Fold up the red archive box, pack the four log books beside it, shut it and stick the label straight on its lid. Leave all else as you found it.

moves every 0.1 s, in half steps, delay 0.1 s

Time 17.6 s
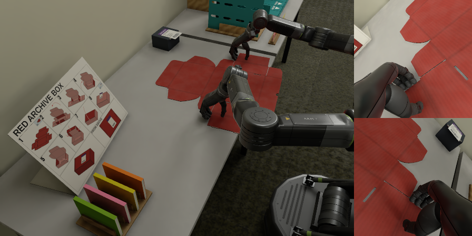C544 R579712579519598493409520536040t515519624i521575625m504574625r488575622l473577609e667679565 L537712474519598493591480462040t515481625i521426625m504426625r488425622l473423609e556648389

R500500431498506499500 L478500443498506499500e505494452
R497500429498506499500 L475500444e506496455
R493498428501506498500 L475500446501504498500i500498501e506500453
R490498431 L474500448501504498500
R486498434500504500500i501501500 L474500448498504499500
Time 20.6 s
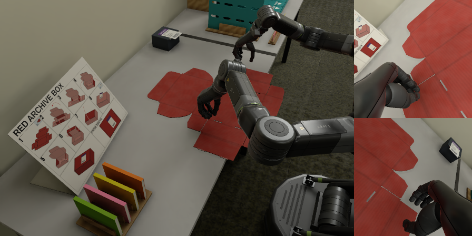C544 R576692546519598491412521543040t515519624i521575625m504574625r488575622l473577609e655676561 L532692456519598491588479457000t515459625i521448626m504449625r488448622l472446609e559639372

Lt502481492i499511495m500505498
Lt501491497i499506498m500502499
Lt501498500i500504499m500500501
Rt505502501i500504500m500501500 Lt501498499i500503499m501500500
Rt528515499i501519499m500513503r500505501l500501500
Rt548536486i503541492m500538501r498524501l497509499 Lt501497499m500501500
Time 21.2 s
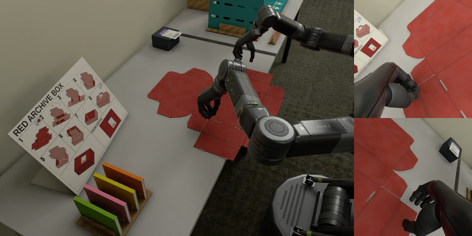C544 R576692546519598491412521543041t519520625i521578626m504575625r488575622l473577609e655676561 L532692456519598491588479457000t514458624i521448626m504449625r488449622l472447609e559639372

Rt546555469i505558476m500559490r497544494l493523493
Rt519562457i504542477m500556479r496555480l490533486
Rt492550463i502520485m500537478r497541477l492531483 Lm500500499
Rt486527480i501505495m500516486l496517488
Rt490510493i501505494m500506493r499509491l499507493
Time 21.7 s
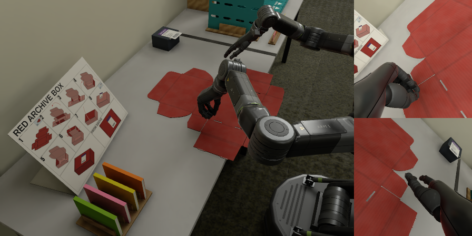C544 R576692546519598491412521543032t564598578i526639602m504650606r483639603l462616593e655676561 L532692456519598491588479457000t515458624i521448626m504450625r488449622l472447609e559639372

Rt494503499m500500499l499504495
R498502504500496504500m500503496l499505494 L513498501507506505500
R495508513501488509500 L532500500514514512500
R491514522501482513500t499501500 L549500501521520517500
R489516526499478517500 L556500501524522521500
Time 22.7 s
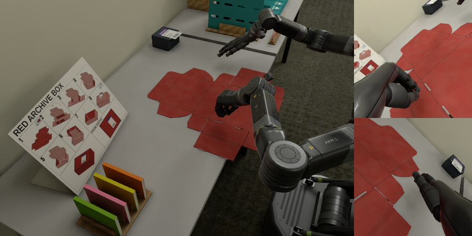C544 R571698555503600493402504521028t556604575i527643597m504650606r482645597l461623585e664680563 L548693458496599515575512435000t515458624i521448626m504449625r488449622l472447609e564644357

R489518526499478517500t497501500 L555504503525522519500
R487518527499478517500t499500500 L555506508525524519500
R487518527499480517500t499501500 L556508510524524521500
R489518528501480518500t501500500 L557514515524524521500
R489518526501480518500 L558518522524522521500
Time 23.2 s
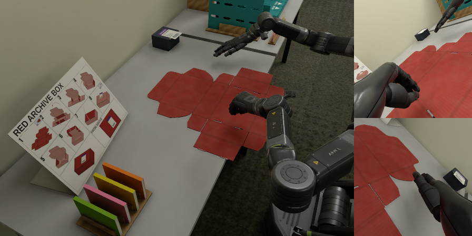C544 R567703561490599493400490503027t555604575i527643597m504650606r482645597l461623585e669683563 L560695461485592536557538427000t515458624i521448626m504449625r488449622l472447609e568652348

R489518526499478517500 L557526530524522521500
R487518527499478517500 L559532541526524521500e497566518
R487518527499478517500t501500500e497508497 L559540550526524521500e496576531
R487518527499478517500 L563544556526524521500i500502499e498588540
R489516528501478518500t501500500 L553546550521520517500
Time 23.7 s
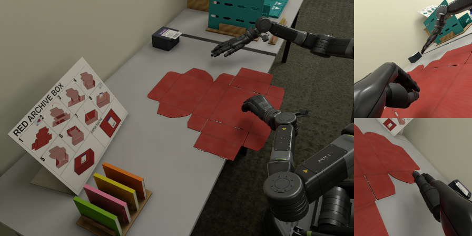C544 R564708568478597490404476485028t556604575i527643597m504650606r482645597l461623585e670687562 L574702471479579558534561428000t515458624i521448626m504449625r488449622l472447609e569667350

R489518526501480518500t499500500 L536550532514512512500
R487518525502480516500t499500500 L517544516508506506500
R486520524500478515500t499500500 L507536503
R484528524500478515500 L501524498
R483544519500480515500 L501518498
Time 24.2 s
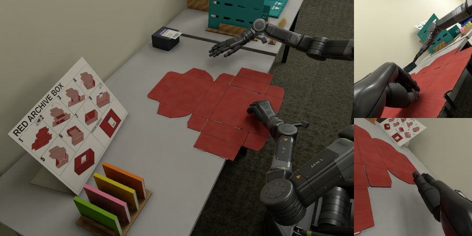C544 R560713574467593485413464468028t555604574i527643597m504650606r482645597l461623585e665689559 L581712477478572566523569432000t515457624i522448626m504449625r488449622l472447609e571682355

R483558510502484512500 L500518500t501493497i499506498m500502499
R484568498501492507500 L500520500t502482491i499513495m500506497
R487558490 L500516500t504472483i498520491m501509495
R495532491500500500500 Lt504475486i497517492m501508496r500504500l500503500
R499506497 L498508499498500499500t503485492i499512495m501506498r500503499l500504500
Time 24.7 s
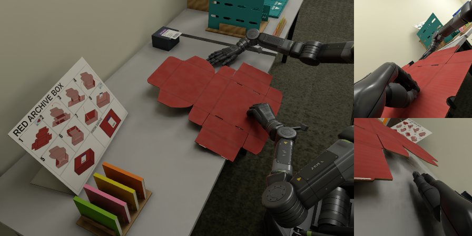C544 R556727575462591482419458460028t555604574i527643597m504650606r482645597l461623585e656691554 L581715477478571567523570432000t513451621i521448626m504449624r488448622l472447609e573685355

L498508499t502494497i501507498m500504499
Lt500503500i500502500m499501500
Lt499505500i498500500r500502499
Lr501501499
Lt500502500
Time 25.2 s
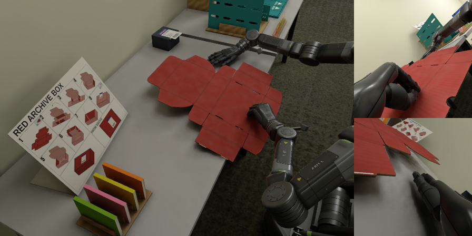C544 R556727575462591481419458460028t555604574i527643597m504650606r482645597l461623585e655692554 L581715477478571566522570432000t514456621i523449626m503449625r487449622l472451609e573685355

R498496499
L498506499t501497500i500503499
Lt501496500i499503499m501502500r499500500
Li499503499r499500500
Lt502496500
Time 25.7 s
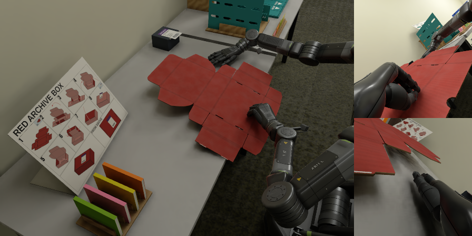C544 R555727575462591482419458460028t555604574i527643597m504650606r482645597l461623585e655691554 L581716477478571566523570432000t513456622i522449626m504449625r487449621l472451609e573685355

R499498497 Li499504499r501501500
R481498479
R459496457 Li499505498
R446496443 Lt502496499
R444496442 Li499505498
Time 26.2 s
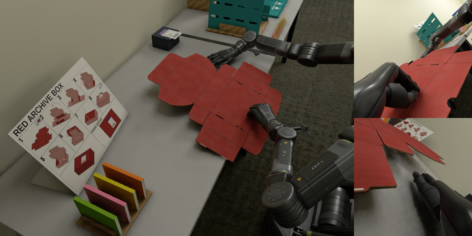C544 R549727569462591481419458460028t555604574i527643597m504650606r482645597l461623585e651692551 L581716477478572566523570432000t514455623i522449626m504449625r488449621l472451609e573685355

R443498444
R444498442
R444498442
R449498446 L500504500
R465496464 L500494500
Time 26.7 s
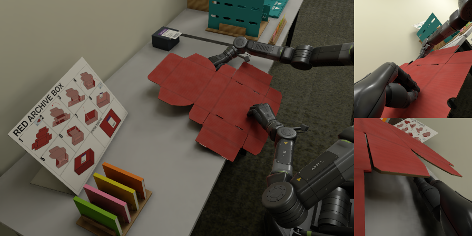C544 R536727556462591481419458460028t555604574i527643597m504650606r482645597l461623585e643692546 L581716477478572566523570432000t514455623i522448626m504448625r488448622l472451609e573685355

L497484501e490484504
Rm500499500 L495470502t502496499e487476505
Rm500503496 L494460504500498500500t502495499i499506498l500497500e484472507
L492460503495488496500t502494498m500503498
L491468501489480491500t502492497i499507497
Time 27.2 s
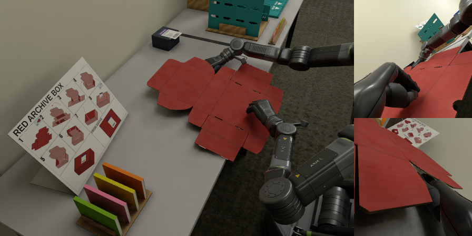C544 R533727553462591482419458460027t555604574i527643597m504649607r482645597l461623585e640691543 L579709478477573565526569432000t513455623i521448626m504448626r488449621l472448609e570680356

L491480501483472489500t503492497i499508497m500504498
L492488499483470489500t503491497i499508497
L494494498483468489500t503490496i499509496r500501500
L495496496483468489500t502498499i499505498m501502499r499500500
L495498496482468486500t502500500i499503499m501501499e480500563
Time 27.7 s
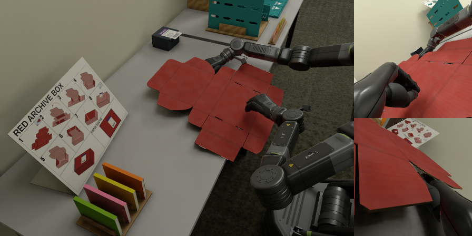C544 R533727553462591482419458460028t555604574i527643597m504650606r482645597l461623585e640691543 L577707477472582550547557432000t513454623i522449626m503448625r488450621l472448609e566679364

L495496496482468486500t502500500i500503499
L494496498483468489500i500503499
L494496498483468489500
L493498497483468489500t501499499
L495496496483470489500
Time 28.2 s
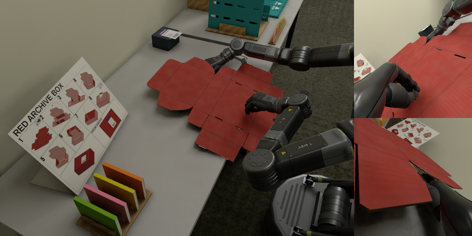C544 R533727553462591482419458460028t555604574i527643597m504650606r482645597l461623585e640691543 L575707476471591529570541441000t514456623i522448626m504448625r487449621l472448609e562680380

L497498497488480493500
Lt501499500
Li500502499
Lt501499500m500502500
hold
hold
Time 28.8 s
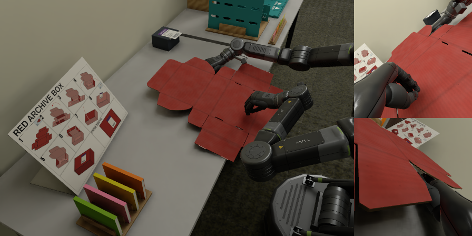C544 R533727553462591482419458460028t555604574i527643597m504650606r482645597l461623585e640691543 L574707475472594520578534447000t514456623i522448626m504449626r487449621l472448609e562681388

hold
R503498499
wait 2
Lt502498499i500497501m500500499
Lt524489495i502473504m499485505r500494502l500498500
Lt542476484i505439495m498449506r497471505l495489502
Lt542464470i504426479m499424493r495434496l487465499
Lt522458461i502440468m501423473r496426481l486446486
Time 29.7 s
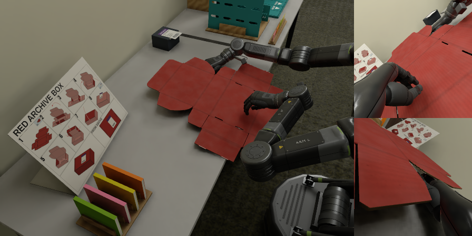C544 R533727553462591482419458460028t555604574i527643597m504650606r482645597l461623585e640691543 L574707475472594520578534447009t539445618i525416629m503427632r486439625l471444610e562681388

Lt501465466i501467474m502454475r499446476l493447476
Lt492478479i500488488m502478482l500471482
Lt493490492i500496495m501492492r500490491l501487489
Lt497497499r500493493l502494494
L503516499t498498500e502502496
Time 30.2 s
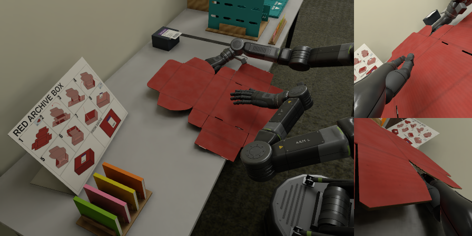C544 R533727553462591482419458460028t555604574i527643597m504650606r482645597l461623585e640691543 L574707475472594520578534447031t557397573i527356597m505348604r482360602l459381589e562681388

L503550499t499499501e509518489
L501580498e516532483
L501590498e518540482
L501578498t501500500e517534485
L503556499
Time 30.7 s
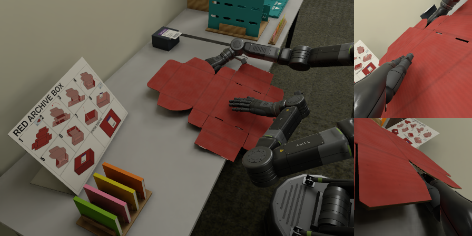C544 R533727553462591482419458460028t555604574i527643597m504650606r482645597l461623585e640691543 L574722475472594519578534447030t555396574i527356597m505347602r482355597l460377585e565687385

L503536499m500500499
L503532499t499500500i499500500m500502502
L503528497t499500500
Lr500503503
Li500502502r500503504l499500499
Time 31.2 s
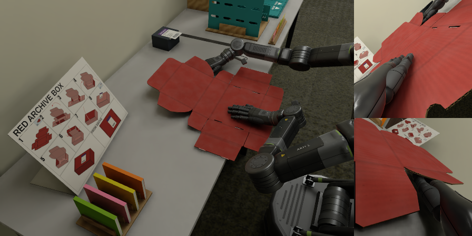C544 R533728553462591482419458460028t555604574i527643597m504650606r482645597l461623585e640691543 L574729475470593521577537448033t556396574i526354594m504343597r482353594l460377585e567690384

Li500503503m501505506
Li500503503r501504505l500501501
Li501504503m501505507r501505506
Li501503502m501506507
Li501504503m501506507r501505506
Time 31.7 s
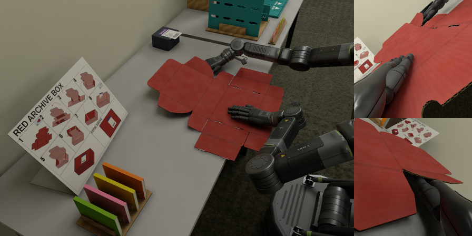C544 R533727553462591482419458460028t555604575i527643597m504650606r482645597l461623585e640691543 L574730475469593521577537448032t556396574i527355595m504344598r482353595l460377585e567691384

R502490496500498500500 Li501503501m501505506r501505506
R501466492502486496500 Li500503502m501507507r501505506
R502438486504474495500t501500500 Li501501499
R508420482506466492500i499500500 Li500502501m501508508r501506506
R520422478506466490500t501501499 Li500503503r501507507
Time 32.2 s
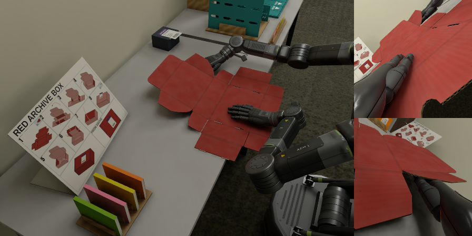C544 R533722552465591479422459453028t554604575i527643597m504650606r482645597l461623585e637687544 L574729475469593521577538448032t556396574i527355593m504344598r482353595l460377585e567691384

R530426474509468489500t503500498i500500501e489450517 Lt499500500m502507508r501506507
R541436469509468489500i501500500m501499500 Li500503504m502507509r501507507
R550450467511470489500m500503496 Lm501508509
R558462463511470489500t504499499i500501498 Li500502503m501509509r501506507
R565476462511476489500t504499499i500502497 Li500499500m501509509r501507507
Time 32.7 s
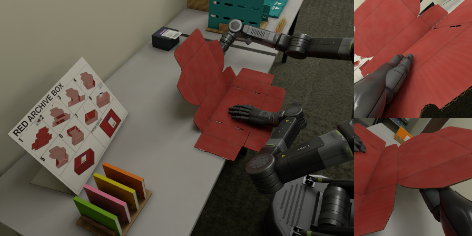C544 R541707546478595478435469431025t553605574i527642599m504648608r482645597l461623585e636677547 L574730475469592522577538448031t555396574i527356595m505345601r482355597l460377585e567691384

R569488464510480491500m500504495 Li500500501r501506507
R572502467510488491500t505498500 Li500501502m500509509
R571510469510492491500t506498500 Li499503503
R570518471510496491500 Li499503504m500509510
R568524472509496493500t506497501 Lm500509510r500506506
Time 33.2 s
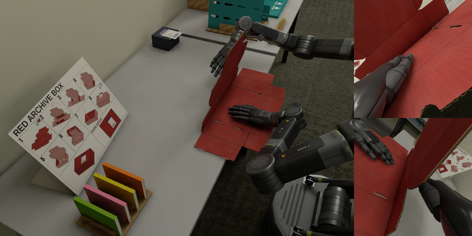C544 R558705538489598485443481420025t554605573i527641600m504650606r482645597l461623585e647683553 L574729475468592522576538448030t555396574i527356596m505346601r483355598l460377585e567691384

R563534472511496494500 Li499503503
R556538475511496494500t505497502e548518515
R537528485507496494500
Li500503503
Li500504504
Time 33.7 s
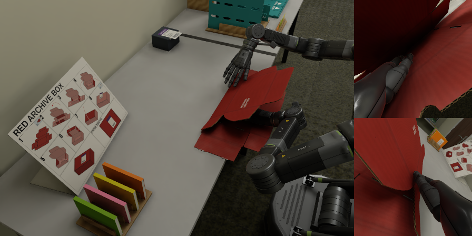C544 R572712532495600492444491418025t554605573i527641600m504650606r482645597l461623585e659688557 L574729475468592522576539448029t555396574i527357597m505347602r482356598l460377585e567691384

R501502498t506496502
Rt506496503 Lr500504505
Li500504504r500504504
Rt506496503 Lm499508508
hold
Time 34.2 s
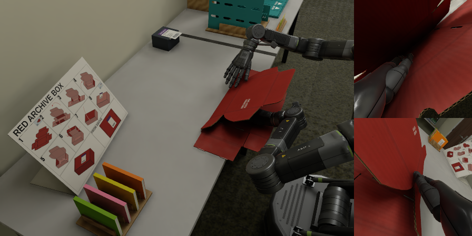C544 R573712532495600492444490418026t554605574i527641600m504650606r482645597l461623585e659688557 L574729475468592522576539448029t555396574i527358597m505347602r482356599l460377585e567691384

Rt507495503
Lr500503504
Li499503504
Lr500503503
Rt506496503 Li500503504
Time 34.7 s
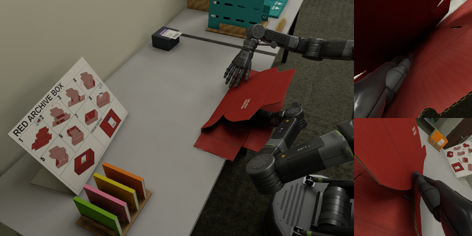C544 R572712532496600491444490418026t555604574i526641600m504650606r482645597l461623585e658688557 L574729475468592522576539448029t555396574i526357597m505347602r482356598l460377585e567691384

Rt505496503 Li500502503m499508508
Rt506496503
Rt507496502 Li500502502m499508508
Li500501502m499508508
Rt507495503
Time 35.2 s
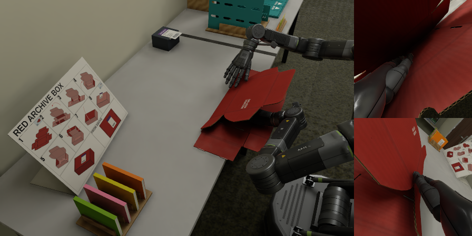C544 R572712532496600491444490418026t555604574i527641600m504650606r482645597l461623585e658688557 L574729475468592522576539448030t555396574i526357597m504347602r482356598l460377585e567691384

hold
Rt507495503 Li500501501
Li500501502r500503503
hold
Rt507496502
Lm499509509r501503504
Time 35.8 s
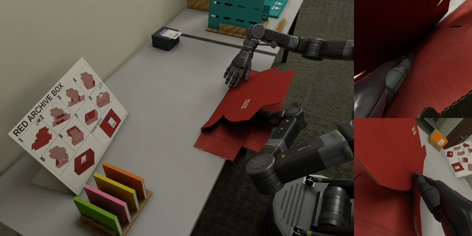C544 R572712532496600491444490418026t555604574i527641600m504650606r482645597l461623585e658688557 L574729475468592522576539448030t555396574i527356597m504346601r482355597l460377585e567691384

Li500503503
Rt507495502 Li501502502
Li501502502
Li501501501
Rt506496502 Li500501500
Rt511494502
Rt506496502m500499500 Li500501500r500502502
Rt510495502m500503496 Li500501499
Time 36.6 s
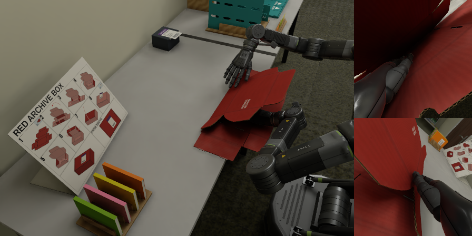C544 R572712532496600492444491418027t556603574i527641600m504650606r482645597l461623585e658688557 L574729475468592522576539448029t555396574i527357598m505347602r483356598l460377585e567691384

Rt505497502 Li501500498
Rt503498503 Li501499497m499508508
Li501499496
Rt507496502 Li501498495
Rt504497502 Li501498495
Li500501500
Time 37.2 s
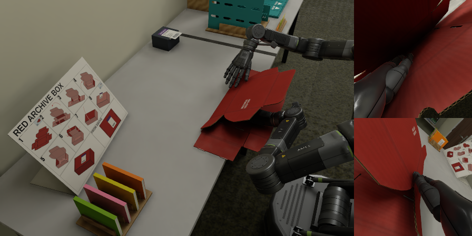C544 R572712532496600492444490418027t555604575i527641600m504650607r482645597l461623585e658688557 L574729475469592522576538448031t555396574i527356594m505346601r482355597l460377585e567691384

Rt502498502 Li499500501m499509510
Rt502498502 Li499502504
Rt501498502 Li500500502
Li500501503m499510511r500504504
Rt501498502 Li500501502
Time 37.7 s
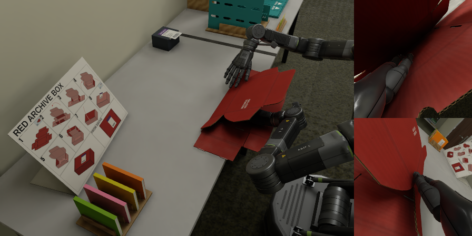C544 R573712532495600492445490417027t554604574i527641600m504650606r482645597l461623585e659688557 L574730475469592522576538448031t555396574i527355595m504346601r482355597l460377585e567691384

Rt500499503 Li500502502m499509510
Li499504504m499510510
Rt498500503 Li500501501m499511511r500504504
Rt498499502 Lr500504504
Rt500498502 Li500500499m499508508r500504504
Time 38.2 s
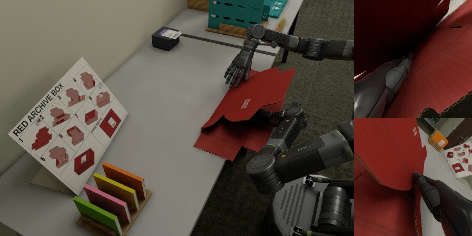C544 R573712532495600491445490417026t553605575i527642600m504650606r482645597l461623585e659688557 L574729475468592522576539448030t555396574i527357598m504347602r482356598l460377585e567691384

Rt503497502 Li500500499r501504505
Rt502498502 Li500500498
Rt501499502 Li500500498m499509508r501503504
Li500500498r500502503
Rt504498501 Li500500497
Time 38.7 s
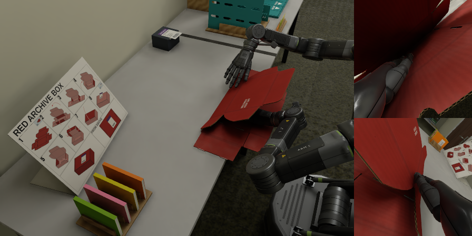C544 R573712532495600492445490417025t551605575i527642600m504650606r482645597l461623585e659688557 L574729475468592522576539448030t555396574i527357598m504347602r482356598l460377585e567691384

Rt501498501 Li500500497m499509509r501503504
Rt502498501 Lm499510510r501506506
Rt505497501 Li500499498r500503503
Li500499500r501506506
Lm499510510r500502501
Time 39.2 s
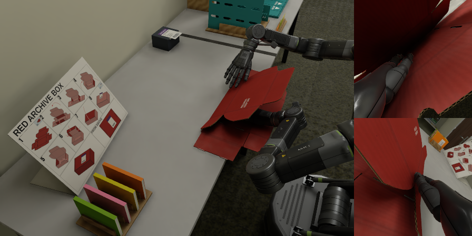C544 R573712532495600492445490417026t551605574i527642599m504650606r482645597l461623585e659688557 L574729475468592522576539448030t555396574i527356594m504347602r482356599l460377585e567691384

Li500500502r500502501
L502514496i500501503r500502500
Li500501502
Rt503498502 Lm499510510r500505503
Li500500499r500502501
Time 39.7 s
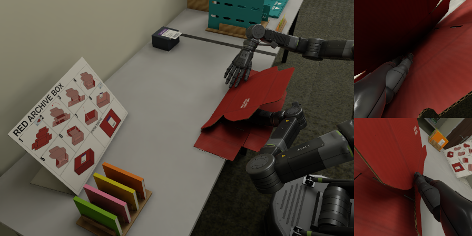C544 R573712532495600492445491417026t552605574i527642599m504650606r482645597l461623585e659688557 L574729475468592522576539448030t555396574i527356596m504347602r482356597l460377585e567691384

Rt502499502 Li500501501r500500499
Lr500499499
Rt499499502 Lm500510511r500499499
Rt499499502 Li500502502r500503504
Li500502503r500501503
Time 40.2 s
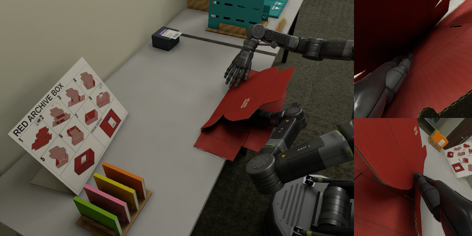C544 R573712532495600492445490417025t550605575i527642599m504650606r482645597l461623585e659688557 L574730475469592522576538448031t555396574i527355595m504345601r482355595l460377585e567691384

Rt499500502 Lr500501503
Li500503503m500510511r500500501
Rt502499501 Lr500502503
Rt500499501 Lm499509510
Rt501498501 Lm499511511r500501502
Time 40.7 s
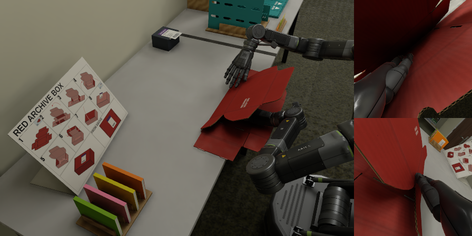C544 R573712532495600492445491417025t549606575i527642599m504650606r482645597l461623585e659688557 L574729475468592522576539448030t555396574i527356596m504346601r482354597l460377585e567691384

Rt503498501
Rt505498501 Li500502503
Li500503503m499509509r500502502
R482490506499500502500 Li500502503m499510509r500502501
R453468520493502506500 Li500502503r500502502
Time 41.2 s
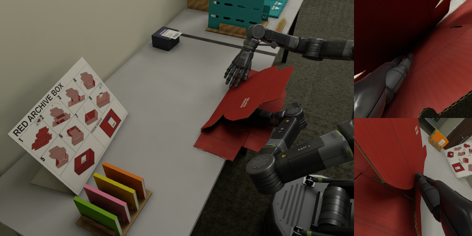C544 R573712532495600492445491417025t549606575i527642599m504650606r482645597l461623585e659688557 L574729475468592522576539448030t555396574i527357597m504346602r482355598l460377585e567691384

R424454532489504511500t504498500 Lm500511510r500501500
R411456537487504512500t503499500 Li500503503r500501500
R407472537487508512500t504499499 Li500505504m500511511r500501499
R406486539487512512500 Li500503503m499510510r500501499
R421502550489520511500t501500499 Li500501501m499511510r500500498
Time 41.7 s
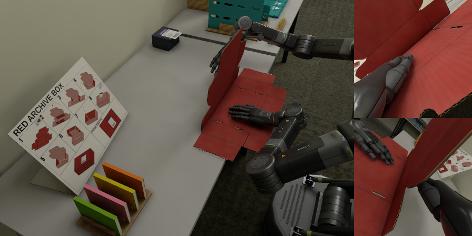C544 R554704540487598482442478421027t555604575i527642599m504650606r482645597l461623585e644682553 L574729475468592522576539448029t555396574i527357598m505347602r482356599l460377585e567691384

R449516566492524510500 Lm499510510r500499497
R489526573499528502500 Lr500498496
R530532569509526493500 Lm499511510r499498495
R557534560518526483500 Lm499510510r499497494
R567534552519524480500e570518540
